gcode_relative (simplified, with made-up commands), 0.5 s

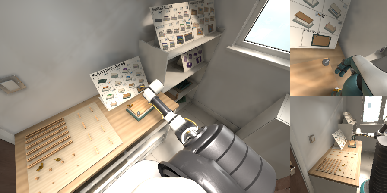R 478 -495 72, 0 -1 -100, 70 -71 0, 42, tips 10 16 125, 24 72 126, 6 72 125, -10 40 66, -22 39 59. Base. Head -40 46. Camera 54 -56 707, 53 -44 -72, -64 -77 0

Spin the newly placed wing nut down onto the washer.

G91 G1 X3.2 Y-5.9 Z10.1 A0.0 B0.0 C0.0 S33.1
M100 (thumb) 3.6 6.4 -0.6
